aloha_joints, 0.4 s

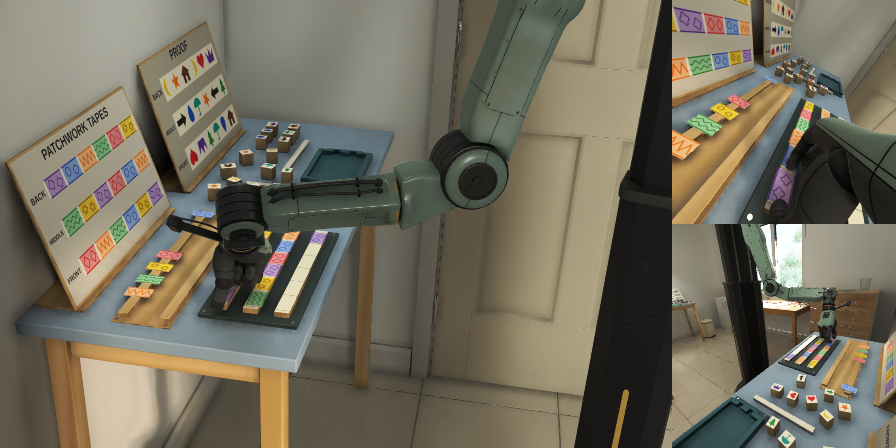R joints -35 9 78 -39 -90 115, 537 155 816, 20 6 -98, 27 -96 0, 26, tips 22 25 128, 22 87 130, 8 52 83, -13 49 74. Torso joints 772. Base. Camera -183 1212 1565, 40 -81 -43, -89 -45 3
[-0.619, 0.160, 1.359, -0.676, -1.574, 2.000, 0.23, 0.022, 0.025, 0.128, 0.022, 0.087, 0.130, 0.008, 0.052, 0.083, -0.013, 0.049, 0.074, 0.772, 0.000, 0.000, 0.000]

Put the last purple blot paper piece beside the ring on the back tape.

[-0.621, 0.189, 1.343, -0.680, -1.632, 1.956, 0.23, 0.022, 0.024, 0.128, 0.022, 0.088, 0.130, 0.008, 0.052, 0.086, -0.013, 0.049, 0.077, 0.772, 0.000, 0.000, 0.000]
